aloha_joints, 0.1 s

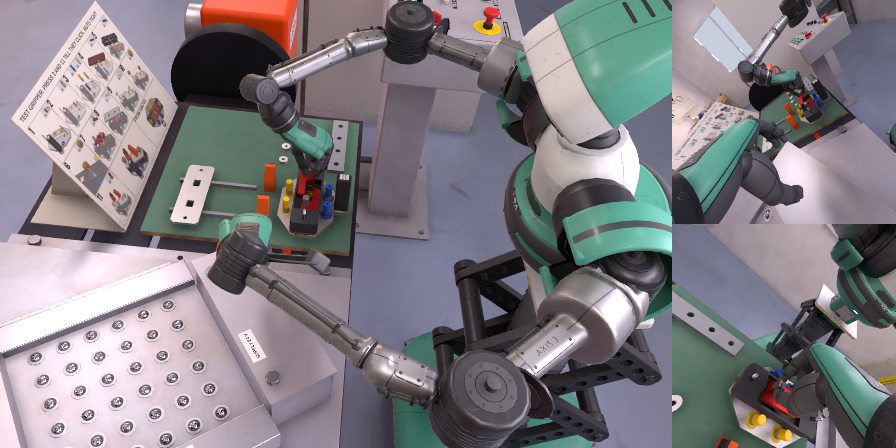R joints 104 36 -100 74 120 -111 -138, 487 -201 92, 0 2 -100, -100 3 0, 1, tips 15 35 124, 16 57 125, 7 45 63, -10 43 56, -22 41 51. L joints 100 47 -84 81 130 -68 -60, 561 117 178, 1 -21 -98, -4 98 -21, 67, tips 15 -6 125, 24 -88 126, 6 -88 125, -10 -40 66, -21 -39 59. Torso joints 200. Base. Camera 480 752 951, -4 -68 -73, -100 -2 7
[1.742, 0.829, -1.463, 1.418, 2.268, -1.179, -1.052, 0.70, 0.015, -0.006, 0.125, 0.024, -0.088, 0.126, 0.006, -0.088, 0.125, -0.010, -0.040, 0.066, -0.021, -0.039, 0.059, 1.814, 0.625, -1.747, 1.292, 2.091, -1.934, -2.403, 0.01, 0.015, 0.035, 0.124, 0.016, 0.057, 0.125, 0.007, 0.045, 0.063, -0.010, 0.043, 0.056, -0.022, 0.041, 0.051, 0.200, 0.000, 0.000, 0.000]

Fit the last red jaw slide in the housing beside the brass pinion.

[1.742, 0.829, -1.462, 1.418, 2.268, -1.179, -1.052, 0.70, 0.015, -0.006, 0.125, 0.024, -0.088, 0.126, 0.006, -0.088, 0.125, -0.010, -0.040, 0.065, -0.021, -0.039, 0.059, 1.806, 0.631, -1.744, 1.301, 2.086, -1.927, -2.416, 0.00, 0.016, 0.048, 0.119, 0.018, 0.044, 0.120, 0.007, 0.045, 0.063, -0.010, 0.043, 0.056, -0.021, 0.041, 0.051, 0.200, 0.000, 0.000, -0.001]
